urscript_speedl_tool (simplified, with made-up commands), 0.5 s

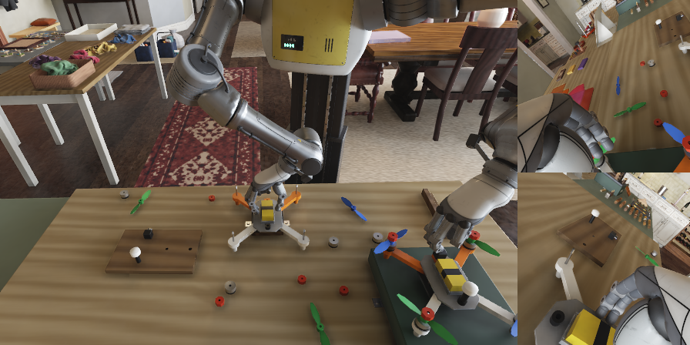R 6 643 691, 1 100 -2, -100 1 1, 47, tips 13 19 134, 26 81 135, 8 83 135, -11 45 65. L 360 493 431, 0 100 -1, 88 1 47, 31, tips 15 -27 134, 25 -74 135, 7 -74 135, -11 -44 71. Base. Camera 1532, -2 59 80, 100 3 0

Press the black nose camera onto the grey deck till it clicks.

right: speedl(in_tool([0.004, 0.012, -0.101, 0.00, 0.00, 0.00]), a=5)
right: rq_move(143)
right: set_thumb([0.000, 0.002, 0.000])
right: set_index([0.000, 0.000, 0.000])
right: set_middle([0.000, -0.002, 0.000])
right: set_ring([0.000, -0.003, 0.010])
left: speedl(in_tool([0.000, 0.000, 0.000, 0.00, 0.00, 0.00]), a=5)
left: rq_move(180)
left: set_thumb([0.000, 0.000, 0.000])
left: set_index([0.000, 0.000, 0.000])
left: set_middle([0.000, 0.000, 0.000])
left: set_ring([0.000, 0.000, 0.000])
set_base([0.000, 0.000, 0.000])
